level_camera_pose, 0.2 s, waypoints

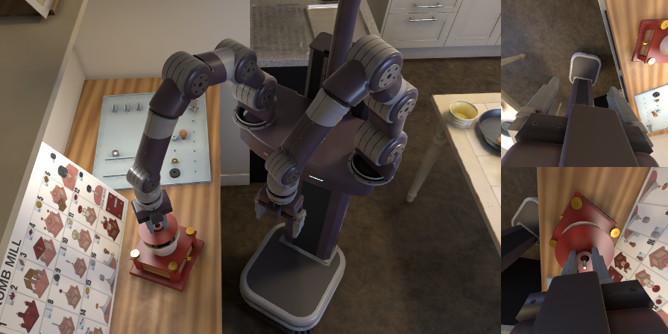R -261 1086 652, -1 100 -1, -90 -1 -44, 28. L 74 956 586, 0 100 0, -85 0 53, 94. Base. Camera 1292, 0 78 62, 100 0 0
R435771413499600499410499456028 L518739396500600500415500553094 B500500500

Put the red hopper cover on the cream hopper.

R435773413499600499410499456000
